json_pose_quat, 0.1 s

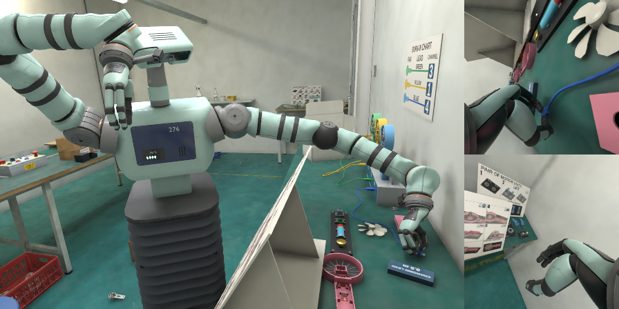R 431 -52 414, -1 -1 -100, 99 -15 0, 35, tips 12 15 104, 18 63 106, 4 63 105. L 484 613 10, 45 13 -88, -28 96 0, 2, tips 15 -28 90, 15 -49 92, 6 -37 54. Base. Camera 1010 44 485, -95 18 -27, 21 98 -7
{"right": {"position": [0.431, -0.052, 0.414], "rotation": [0.002, 0.757, 0.654, -0.005], "gripper": 0.035, "thumb": [0.012, 0.015, 0.104], "index": [0.018, 0.063, 0.106], "middle": [0.004, 0.063, 0.105]}, "left": {"position": [0.484, 0.613, 0.010], "rotation": [0.238, -0.135, 0.961, 0.035], "gripper": 0.002, "thumb": [0.015, -0.028, 0.090], "index": [0.015, -0.049, 0.092], "middle": [0.006, -0.037, 0.054]}, "base": [0.000, 0.000, 0.000]}

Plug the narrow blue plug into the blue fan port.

{"right": {"index": [0.018, 0.062, 0.106]}, "left": {"position": [0.483, 0.613, 0.027], "gripper": 0.000, "thumb": [0.015, -0.031, 0.089], "index": [0.016, -0.045, 0.090], "middle": [0.006, -0.038, 0.052]}}
